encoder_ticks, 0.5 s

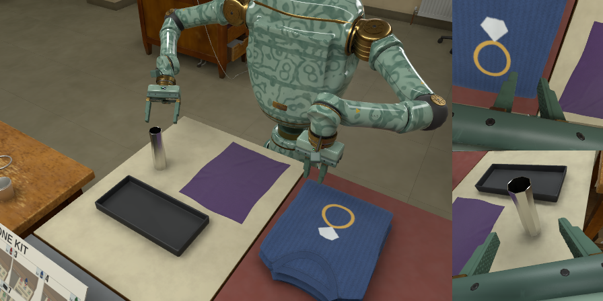R joints 6 73 -23 124 52 -30 29, 470 -289 144, 72 42 -54, 50 -86 0, 87. L joints 76 51 -66 103 123 -125 -87, 477 278 190, 0 0 -100, 2 -100 0, 30. Torso joints 356. Base. Camera 1224 511 898, -63 -44 -64, -57 82 0
2112,2882,1788,3460,2643,1711,2382,87,2908,2633,1301,3219,3449,626,1054,30,356,0,0,2048

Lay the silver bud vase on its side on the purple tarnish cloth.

2098,2904,1808,3480,2625,1717,2412,87,2936,2645,1287,3235,3464,628,1063,30,334,0,0,2048
